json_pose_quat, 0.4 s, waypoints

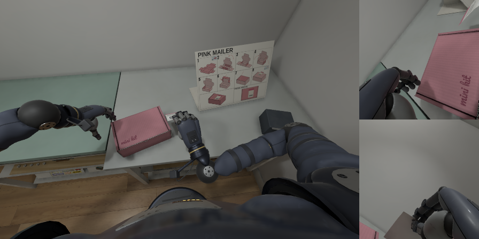R 417 -47 969, 88 22 -42, 41 11 91, 0, tips 16 41 124, 21 52 125, 5 51 126, -12 49 121, -28 49 110. L 440 234 943, -5 2 -100, -90 44 6, 80, tips 15 1 124, 21 -94 125, 4 -94 126, -13 -95 122, -27 -93 108. Base. Head -9 56. Camera 120 -12 1411, 55 -9 -83, -16 -99 0
{"right": {"position": [0.417, -0.047, 0.969], "rotation": [0.331, 0.516, 0.667, 0.424], "gripper": 0.000, "thumb": [0.016, 0.041, 0.124], "index": [0.021, 0.052, 0.125], "middle": [0.005, 0.051, 0.126], "ring": [-0.012, 0.049, 0.121], "little": [-0.028, 0.049, 0.110]}, "left": {"position": [0.440, 0.234, 0.943], "rotation": [0.017, 0.528, -0.849, -0.023], "gripper": 0.080, "thumb": [0.015, 0.001, 0.124], "index": [0.021, -0.094, 0.125], "middle": [0.004, -0.094, 0.126], "ring": [-0.013, -0.095, 0.122], "little": [-0.027, -0.093, 0.108]}, "base": [0.000, 0.000, 0.000], "head": [-0.165, 0.984]}

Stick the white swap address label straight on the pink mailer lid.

{"right": {"position": [0.440, 0.051, 0.969], "rotation": [0.308, 0.482, 0.692, 0.440], "thumb": [0.016, 0.049, 0.121], "index": [0.020, 0.047, 0.123], "middle": [0.004, 0.047, 0.124], "little": [-0.028, 0.050, 0.109]}, "left": {"thumb": [0.015, 0.000, 0.124], "little": [-0.028, -0.095, 0.107]}, "head": [-0.163, 0.983]}
